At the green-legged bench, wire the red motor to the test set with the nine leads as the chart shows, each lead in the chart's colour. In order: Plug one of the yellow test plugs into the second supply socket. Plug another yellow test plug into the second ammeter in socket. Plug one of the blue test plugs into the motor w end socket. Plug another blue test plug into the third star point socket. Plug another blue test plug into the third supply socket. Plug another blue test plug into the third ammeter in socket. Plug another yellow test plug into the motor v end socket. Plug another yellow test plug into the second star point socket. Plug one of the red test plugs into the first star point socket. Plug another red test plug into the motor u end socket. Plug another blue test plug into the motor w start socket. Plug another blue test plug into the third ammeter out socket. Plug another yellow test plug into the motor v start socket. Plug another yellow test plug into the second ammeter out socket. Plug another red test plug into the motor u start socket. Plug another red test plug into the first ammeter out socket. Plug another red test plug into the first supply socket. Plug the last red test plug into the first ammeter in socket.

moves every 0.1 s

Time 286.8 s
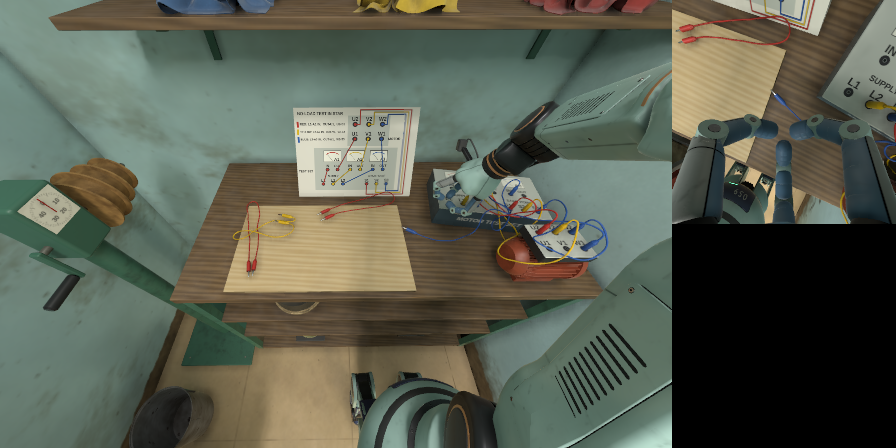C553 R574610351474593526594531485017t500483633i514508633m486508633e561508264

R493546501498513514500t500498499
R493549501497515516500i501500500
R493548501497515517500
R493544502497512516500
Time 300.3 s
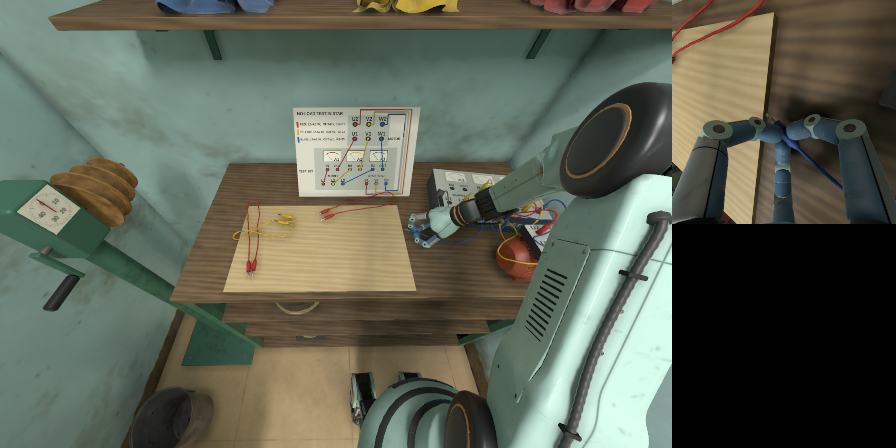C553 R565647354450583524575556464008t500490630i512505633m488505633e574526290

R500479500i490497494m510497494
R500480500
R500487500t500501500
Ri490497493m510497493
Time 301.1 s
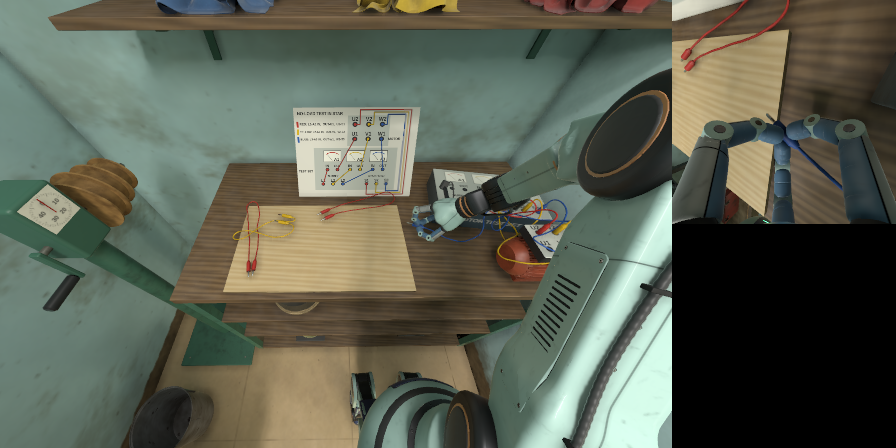C553 R565639354450583524575556464007t500491630i512505633m488505633e572522286

R501483500501499500500
R503472497501498496500i490498493
R506463495502497490500
R512452491503495484500
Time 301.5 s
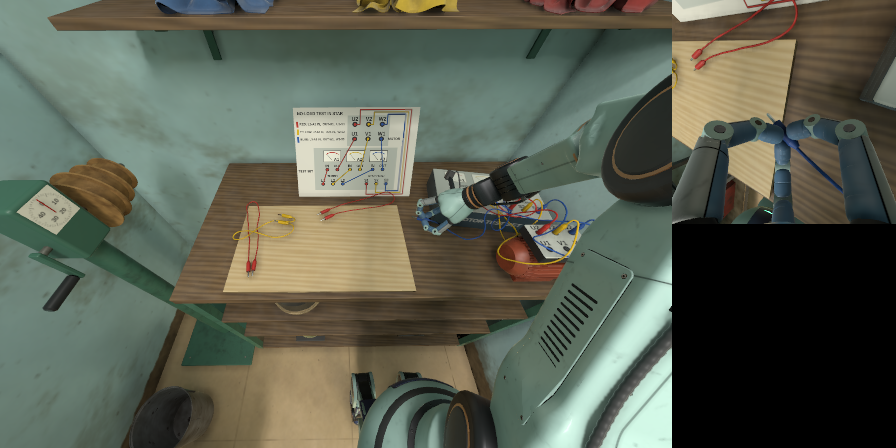C553 R566630353453585524578553466008t500491630i512505633m488505633e568515278

R518446487503492480500
R524444484503490477500i489498493
R529448484503489478500t500499501
R535452485502487479500
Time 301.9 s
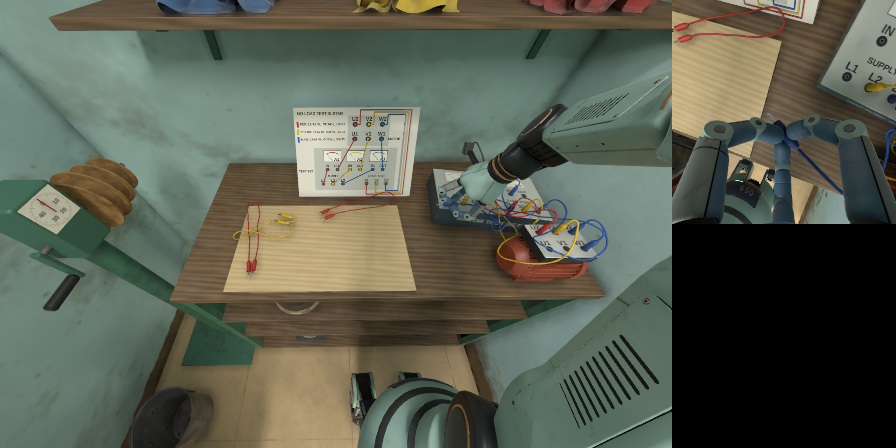C553 R578604346480595526595525482008t500490630i511505633m488505633e560506259

R541457487501486481500
R548465494500486483500
R554475501499485485500t500500501m511498492
R557488512499484488500
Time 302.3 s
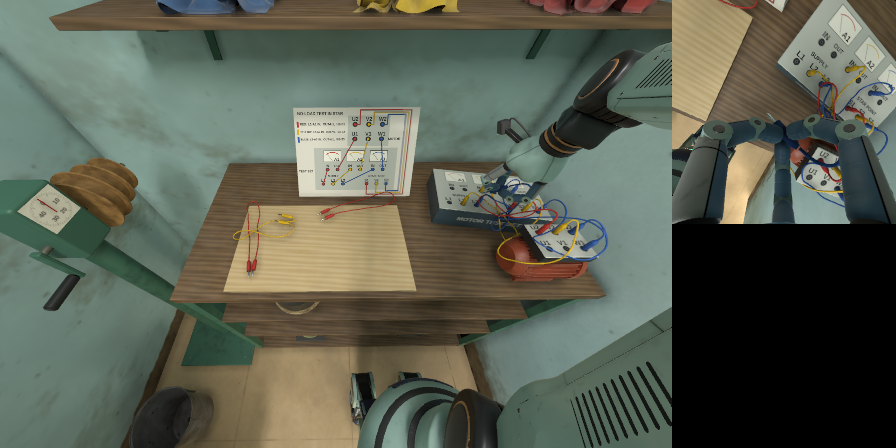C553 R599588343499597525600500504008t500490630i511505633m488505633e559504254

R558499521499483490500
R556508527499483491500t500499501
R555514530499483491500m512498492
R552518533500483490500
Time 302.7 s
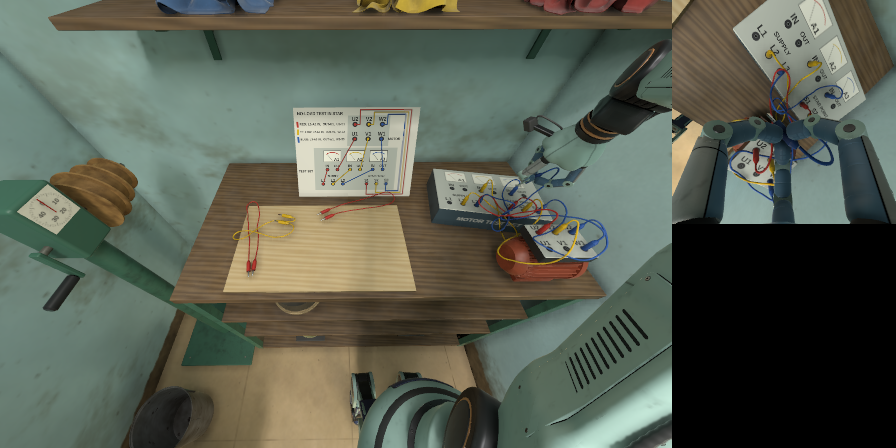C553 R623590354506597524595487529008t500489631i511505633m488505633e571511269

R549520535501484489500t500500501
R548523535501485488500
R546527534500486487500
R543532533500488486500
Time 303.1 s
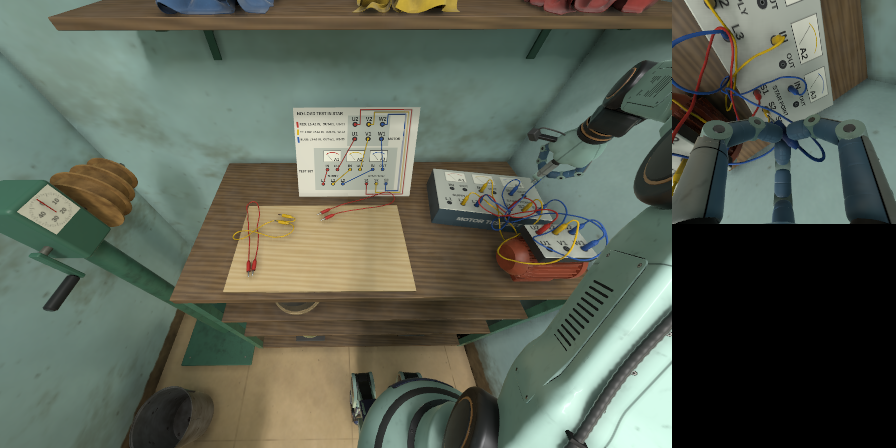C553 R645599369516595526582472550008t500489631i511505633m488505633e584524283

R539536532500489485500
R530538526500491486500m512499492
R521537519501493488500t500499501
R511531511501496492500
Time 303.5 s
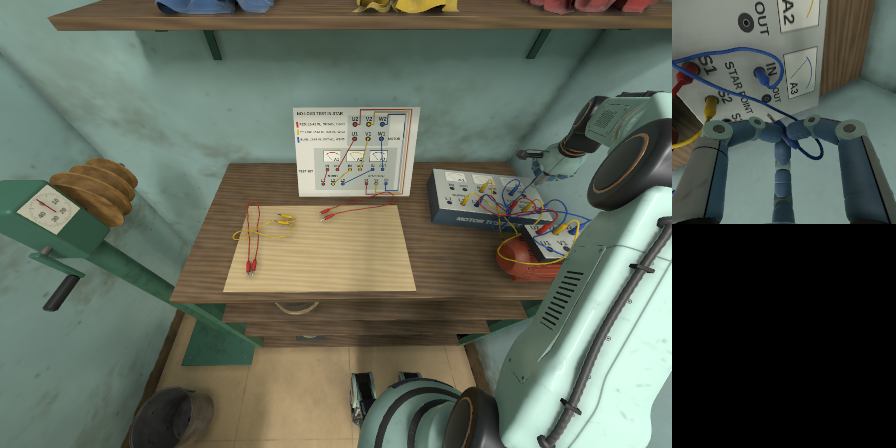C553 R659615380530591529568458561008t500489631i512505633m488505633e591536293

R505525504500498495500
R501515501
R500506501
hold
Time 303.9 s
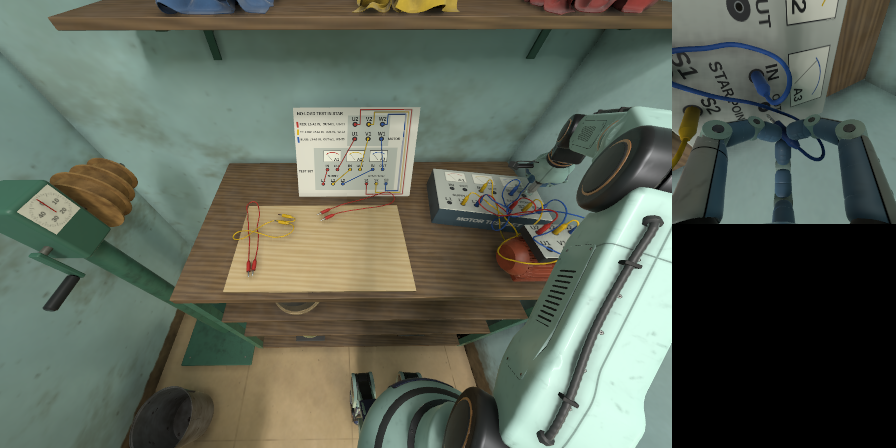C553 R660621381533590529565456562009t500489631i512505633m488505633e592539295

Ri489499492
hold
R499502500
R499505500
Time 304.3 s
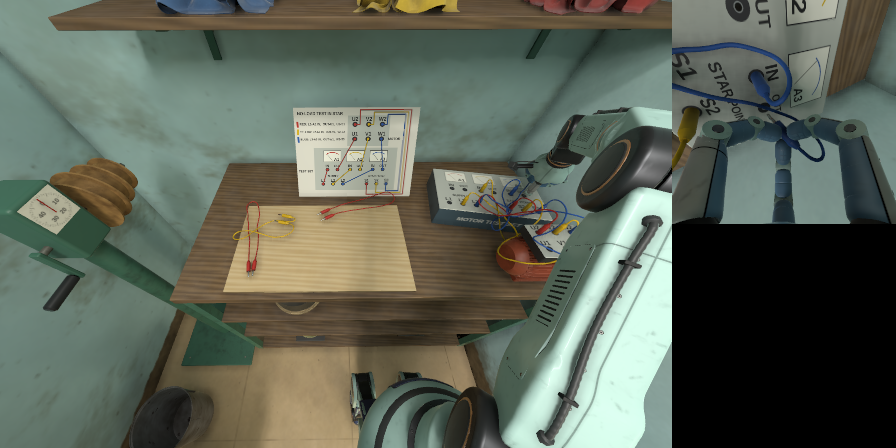C553 R660622381533589530565455562009t500488631i512506632m489506633e592539295

R499506501
R499506501
R499505500
R499505500
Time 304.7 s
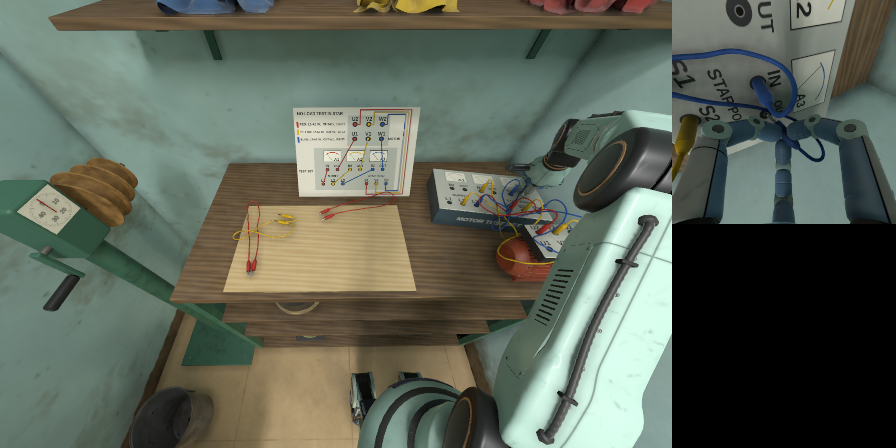C553 R660624381533589530565455562009t500488631i512506632m489506633e592540296

R500504500i488499493m511498492
hold
hold
hold
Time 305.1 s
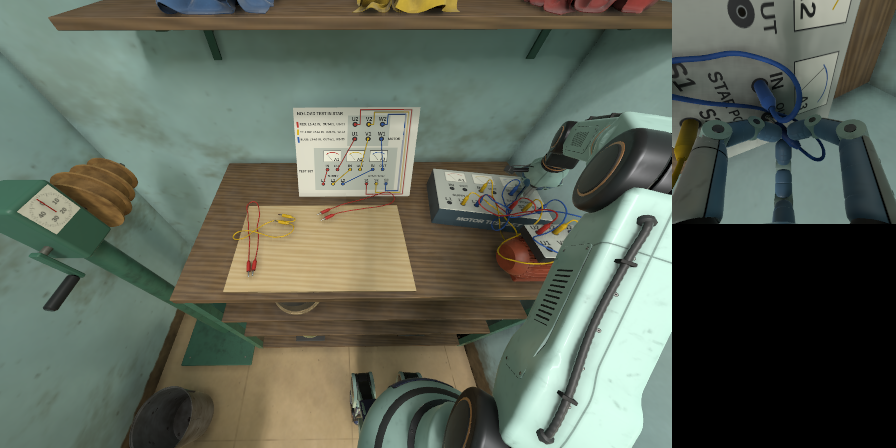C553 R660625381533590529565455562009t500489631i512506633m489506632e592540296

R499500499t500503499i484497489m515496489
R498499498t500504499i483496488m516495488
R497499497
R496499496i484497489
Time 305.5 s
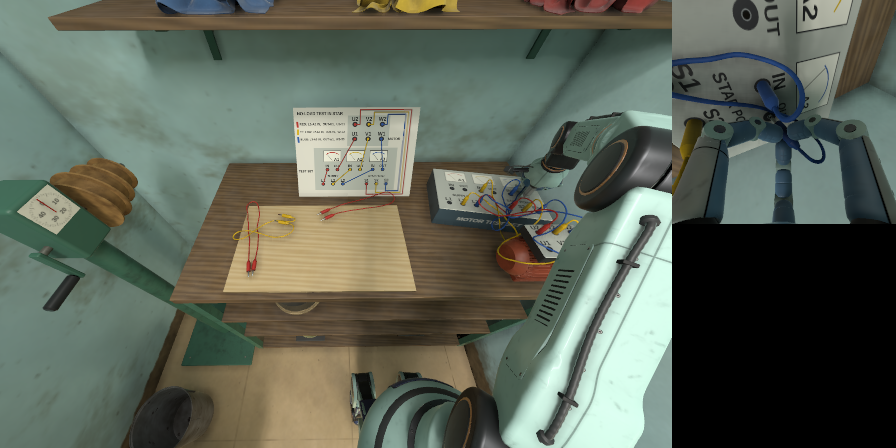C553 R659625381534589530565455562008t500490631i512506632m489506632e591539295

R496499495
R496499495
R496500496500500500500
R497502498t500504496i487493491m513493491
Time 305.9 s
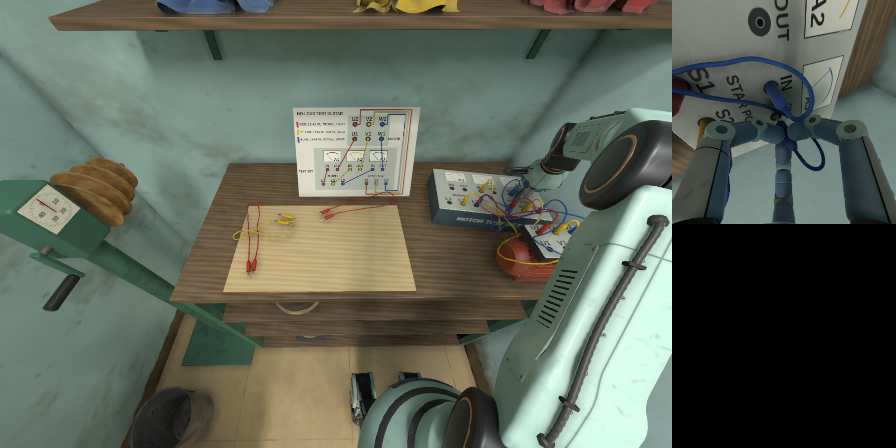C553 R658625379534589530565455562007t500491631i511506632m489506632e590537294

R499505499
R500507499
R500508499
R500508500t500503498m514494490
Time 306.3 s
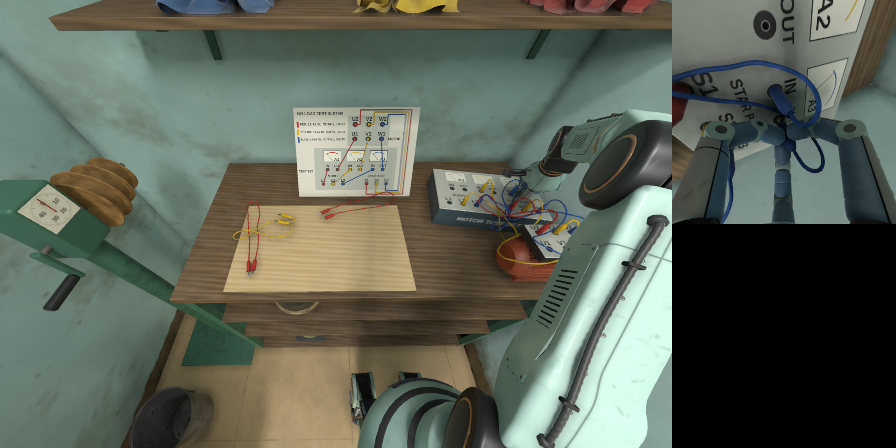C553 R657626379534589530564455562007t500492629i512505632m488505632e590537294

hold
Rt500502499i487494490
hold
Ri486494490
R500500500500500500500
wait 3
R500500500
Rt500502500i486495490
hold
hold
Ri487495491m513495491
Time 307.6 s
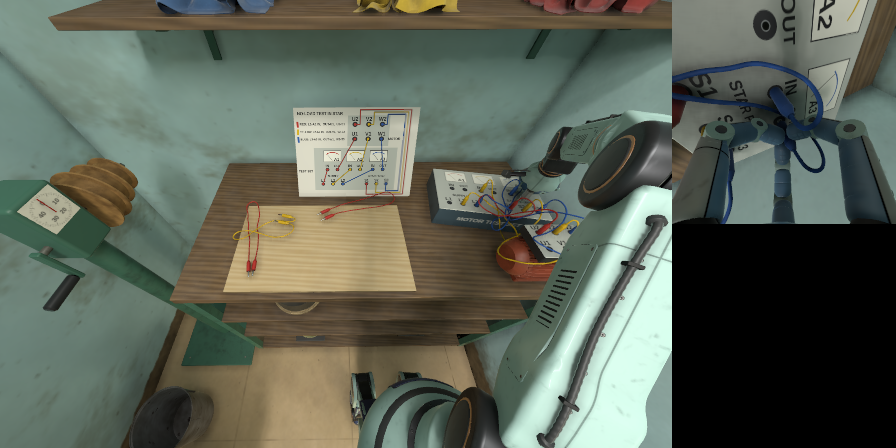C553 R657627379534589530564455562006t500492629i512505632m488505633e590537294

R500501500t500501500i494498496m506498496
R500503500t500499500i501500500m499500500
Rt500497500i502501500m498501500
R500503500t500495500i504502500m496502500
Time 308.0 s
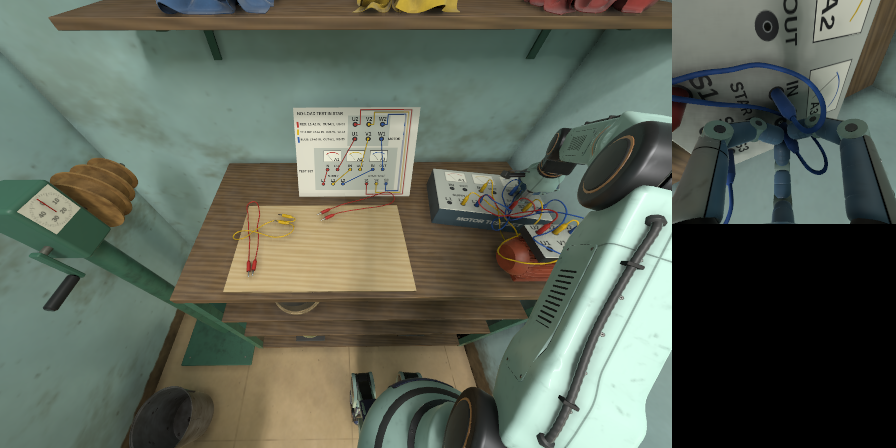C553 R657627379534589530564455562009t500491629i513506632m487505633e590537294

R500501500t500493501i505504500m496504500
Rt500494502i503503500
Rt500495502m499502500
Rt500497502m500501500
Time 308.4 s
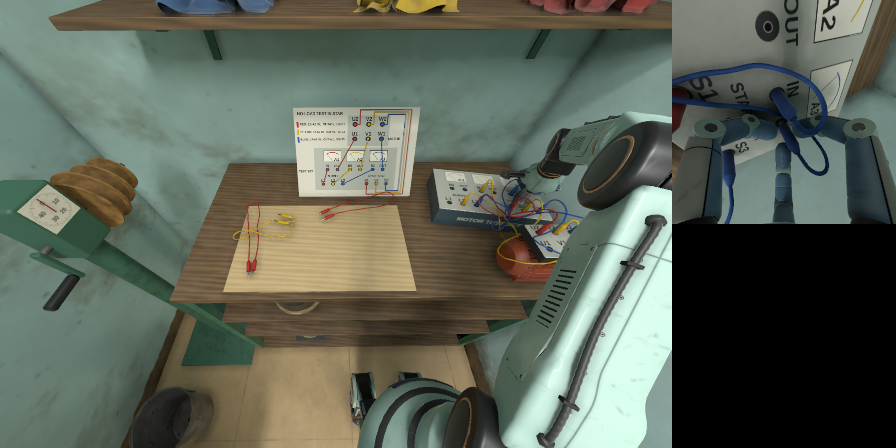C553 R657628379534589530564455562021t500483631i517509632m483509633e590537294

R501499501498500502500
R501497501497500504500t500499501
R502498501495500506500
R502498502492500509500
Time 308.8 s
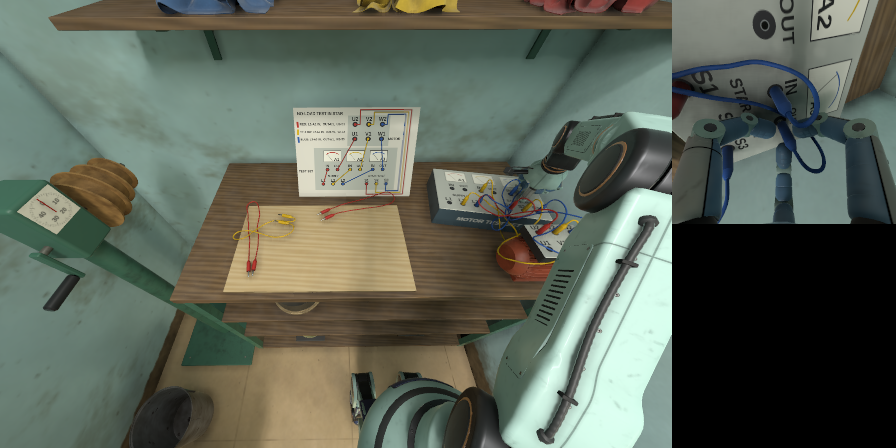C553 R658627379527593524567463564022t500482632i517509632m484509633e592540296

R503498503491500511500
R503499502491500510500
R502500501494500507500
hold
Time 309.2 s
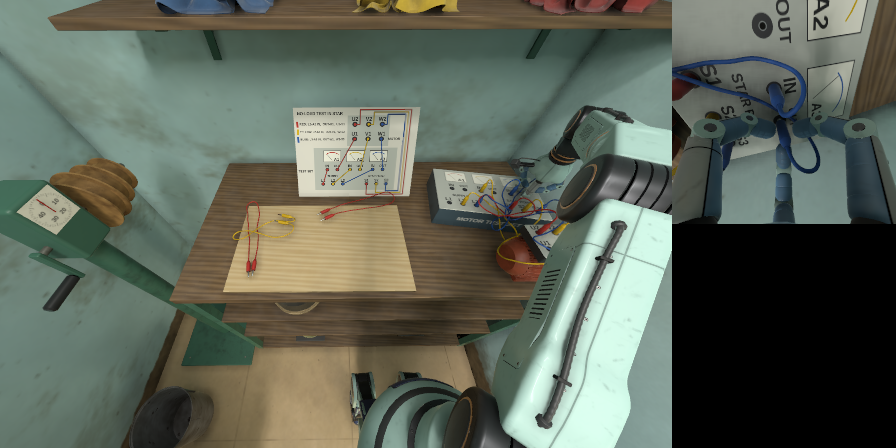C553 R658626379515598514571479567022t500482632i517509632m484509633e598552300

hold
hold
R500500500t500502500i498499500m502499500
Rt500505500i496498500m504498500
Ri496498500m504498500
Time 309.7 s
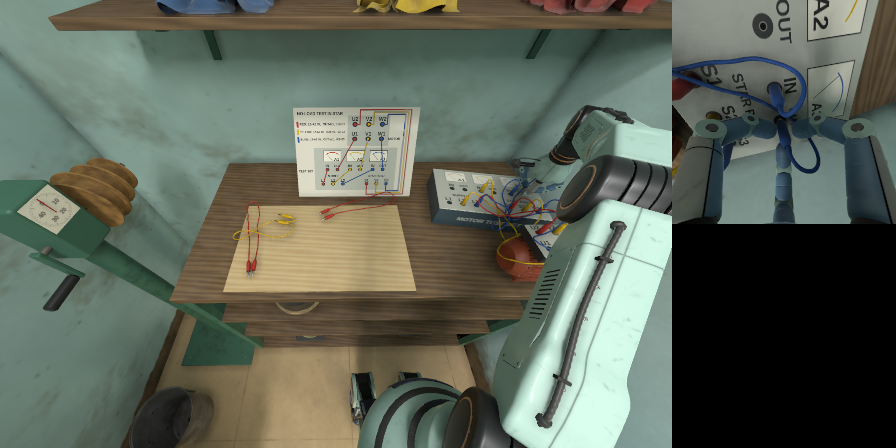C553 R658626379515598514571479567018t500484632i515508633m485508633e598552300

Rt500504500i496498500m504498500
Rt500504500i496498500m504498500
Rt500504500i496498500m504497500
Rt500500499i498499499m501499499
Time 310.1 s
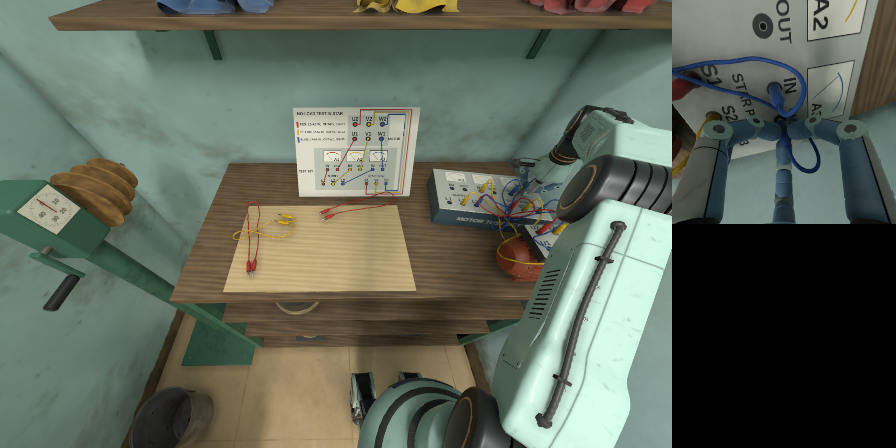C553 R658626379515598514571479567010t500488633i512506633m489506633e598552300

Rt500505496i491495493m509495493
Rt500510492i485491487m515492487
Rt500513490i482490484m518490484
hold
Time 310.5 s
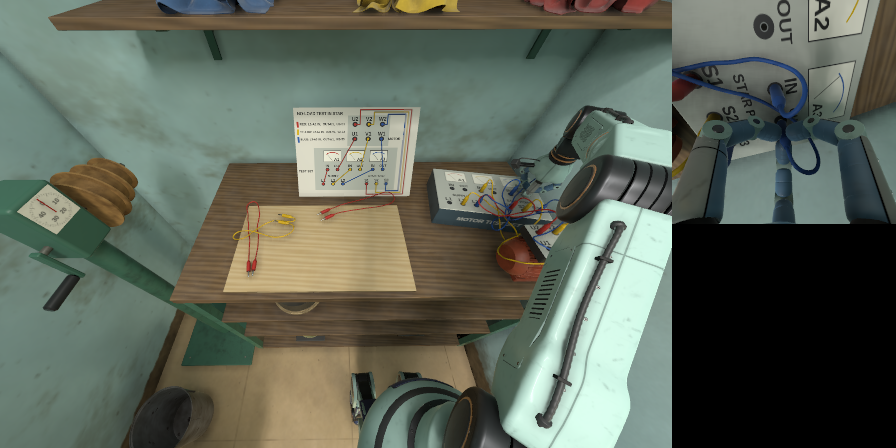C553 R658626379515598514571479567007t500488632i510505632m490505632e599552300

R501501501500499500500i483491485
R501502502
R501505501
R501507501
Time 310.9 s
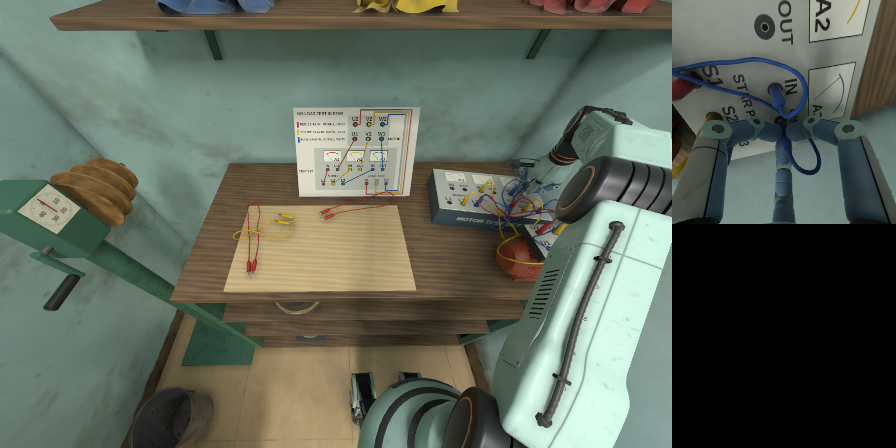C553 R658627380515598514570480568007t500489631i510505632m490505632e599553301

R502509501
R502511502
R501512501
R501513501
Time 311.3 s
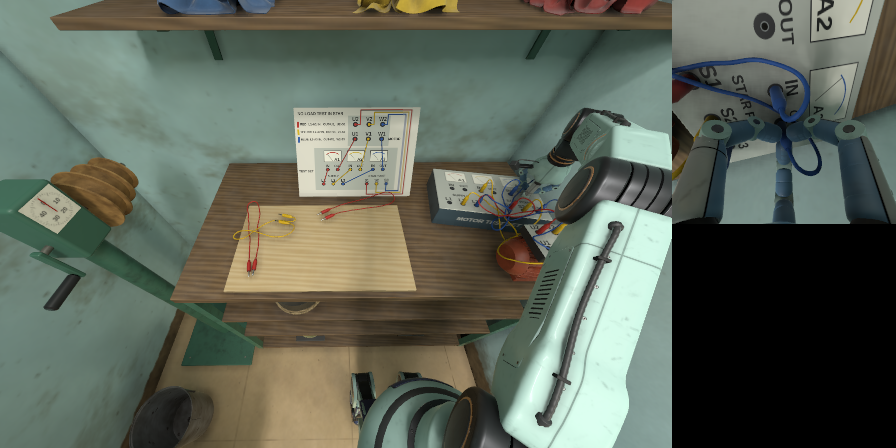C553 R658628380515598514570479568007t500489631i510506631m490506631e599553301

R501514502
R501514502
R502516502
R502516502
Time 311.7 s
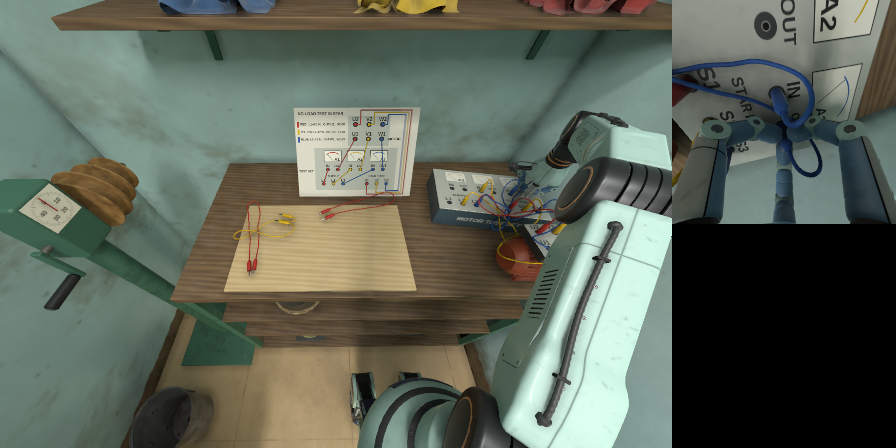C553 R658629380515598515570479568008t500489629i510506631m490506631e599553302

R501502502
hold
hold
hold
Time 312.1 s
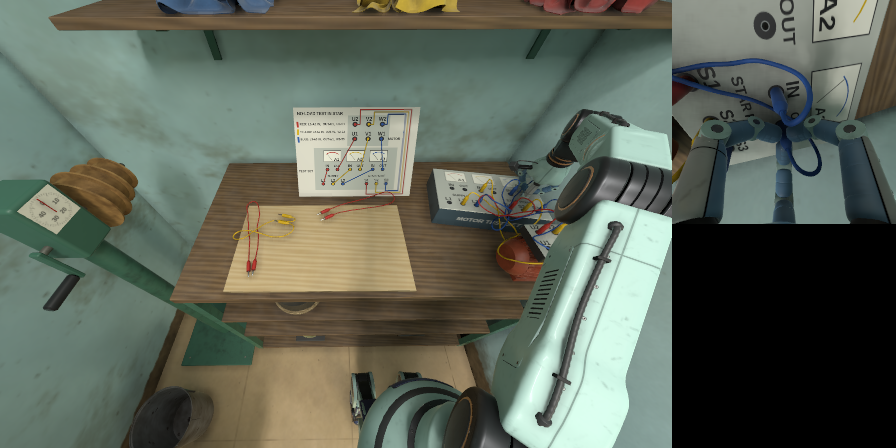C553 R658629380515598514570480568007t500489630i510506631m490506631e599553301

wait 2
Rt500513492i482490486
R501504501t500510494i486492489m514492489
Rt500502499i495497497m505497497
R501502501t500495502i503502501m497502501
R500495500t500494503i505503502m495503502
R498487499t500494503i505504502m494504502
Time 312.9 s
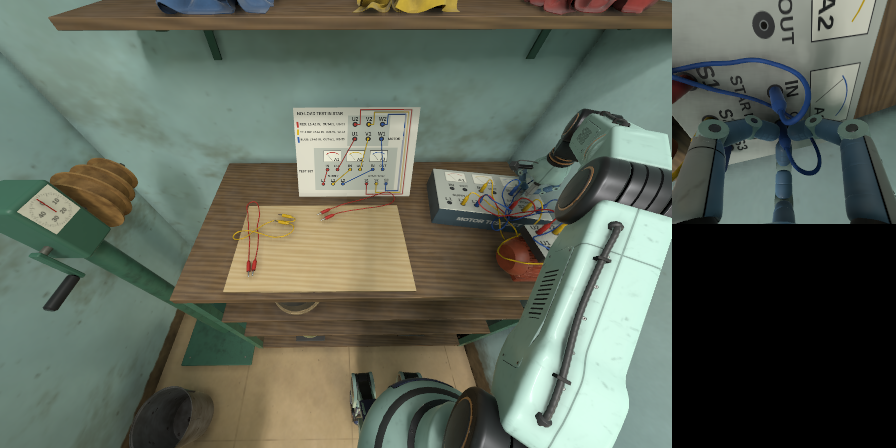C553 R658628379515598514570480568014t500485632i513507632m488507632e599553301

R495474496501501501500t500497501m496502501
R491463494502502502500i501501500m499501500
R484454491503503504500
R476449489503504505500t500501500
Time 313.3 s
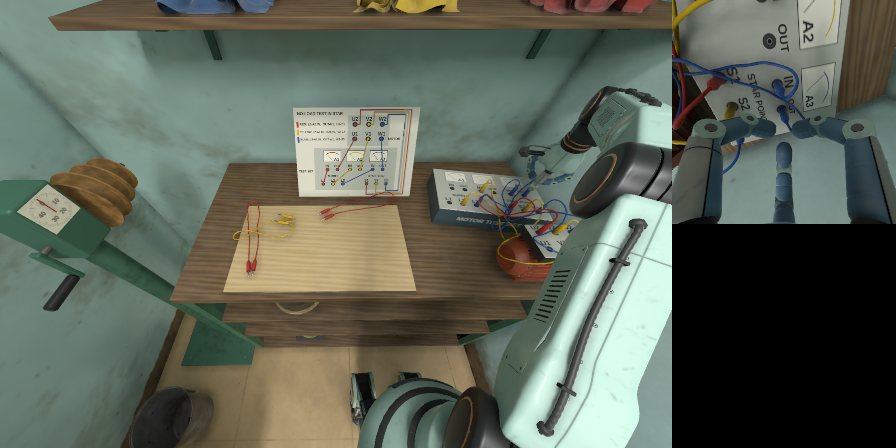C553 R655616378513598516572479566021t500482633i516509633m484509633e595543296

R467449487504505506500
R460456487504506506500
R454462485504506506500
R450469484504506506500
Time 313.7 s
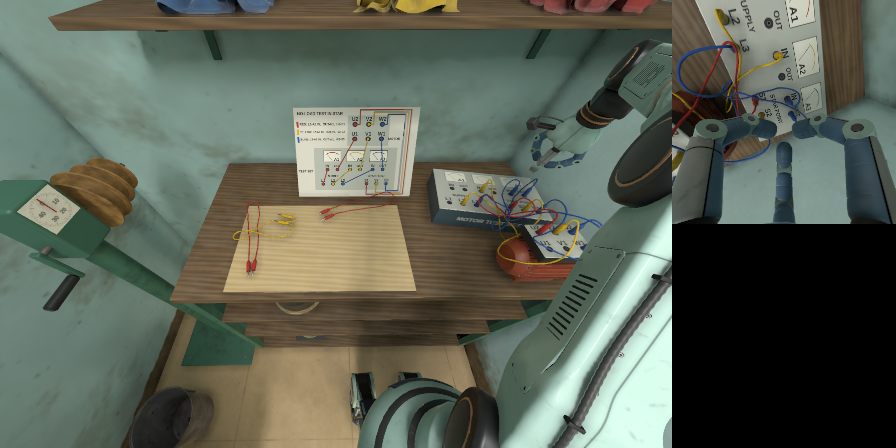C553 R637593371506597523580482557020t500483633i515509633m485509633e584526285

R446475485504506506500
R442480485503506506500
R440485485503507505500
R441489486503507505500
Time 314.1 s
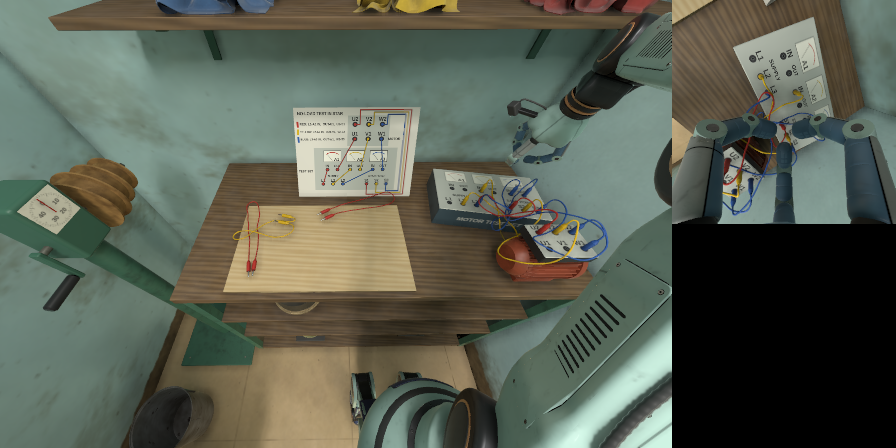C553 R615584366502596528585484549020t500483633i515509633m485509633e569512271

R440492487503507505500
R440493488503507505500
R439494489503507505500
R439495490502507505500
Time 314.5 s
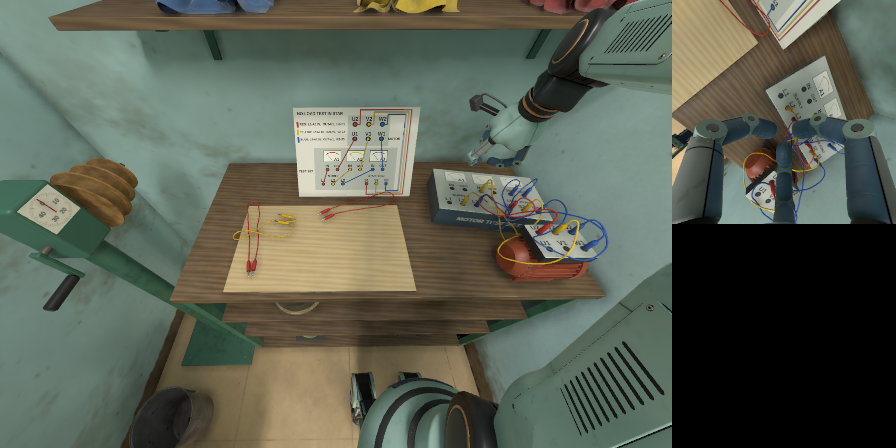C553 R585580359499594533592488537020t500483633i515509633m485509633e558505258

R439496491501507505500
R438496493501508505500
R439497494500508506500
R439498496500507506500
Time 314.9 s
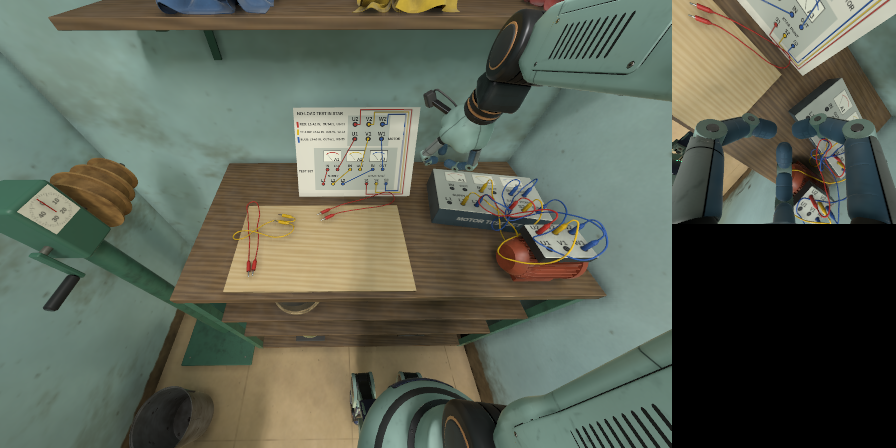C553 R558578356497594535596493525020t500483633i515509633m485509633e554503249

R438499498499507506500
R437499500499507506500
R438499501498507507500
R438500502497507508500
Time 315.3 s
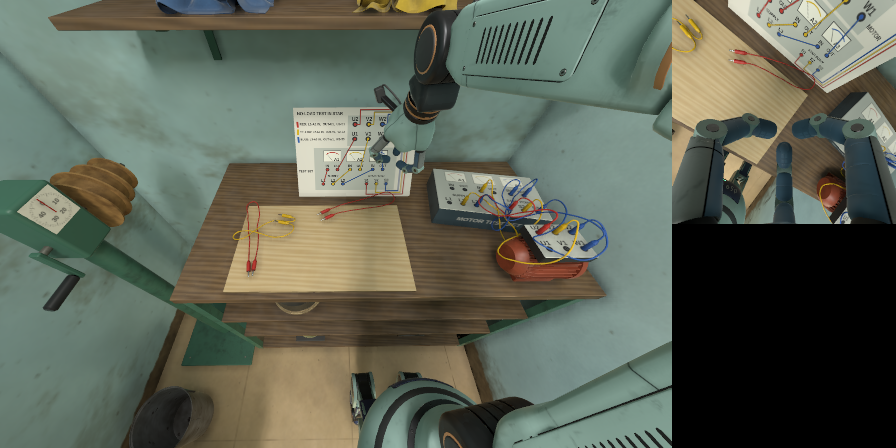C553 R531578355494594534599501514020t500483633i515509633m485509633e552503250

R438502504497507508500
R438504505496506509500
R439507506495506510500
R440512506495506510500
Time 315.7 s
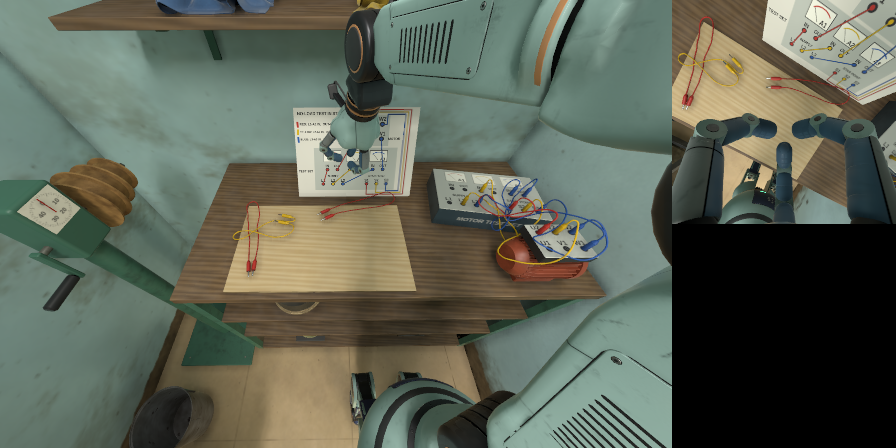C553 R507579356487595530599512505020t500483633i515509633m485509633e546506259

R443521506495505510500
R445530507495505511500
R453539507495505512500
R460547506494505512500
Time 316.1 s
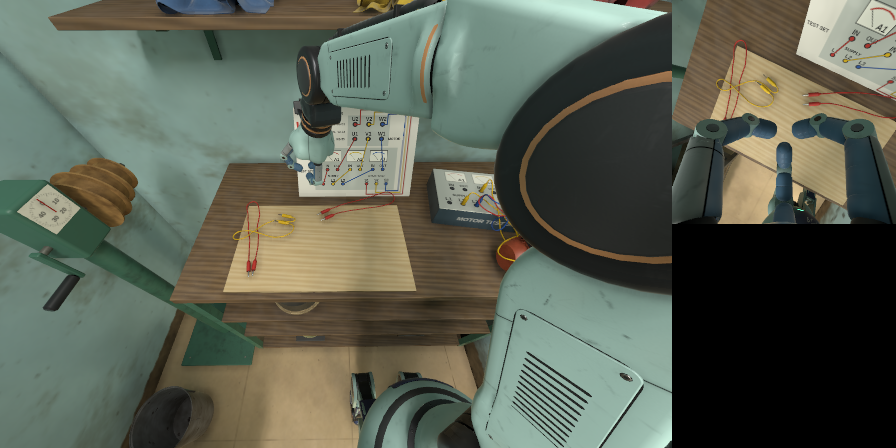C553 R480591359474594523596528493020t500483633i515509633m485509633e537512270

R469554505494504512500
R476558505494504511500
R483561505495504511500
R488562504495503511500
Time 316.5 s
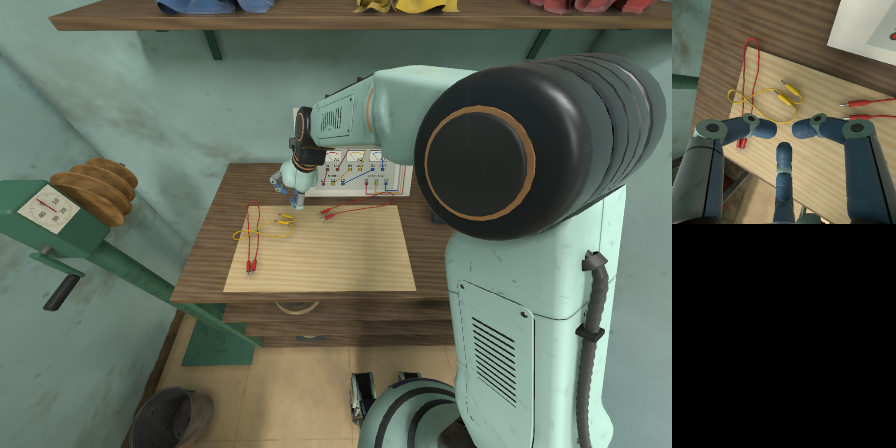C553 R468616360461590517589542484020t500483633i515509633m485509633e531520282

R494556503496503510500
R497546503497502507500
R499537502498501505500
R500527501499501503500
